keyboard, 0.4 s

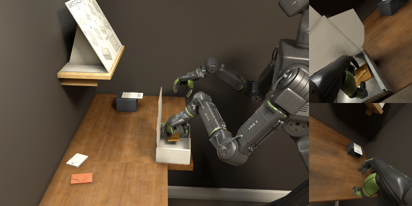R 162 665 1585, -19 98 9, -89 -21 41, 50, tips 15 14 124, 24 79 125, 6 79 126, -10 41 66, -22 39 60. L 112 758 1290, -2 100 0, 100 2 -9, 30, tips 16 -17 108, 15 -81 112, 6 -45 63, -11 -43 56, -22 -42 51. Base. Camera 1593, 1 42 91, 100 -3 0

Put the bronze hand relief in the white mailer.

R> x1 L> a3 f27 w1 x15
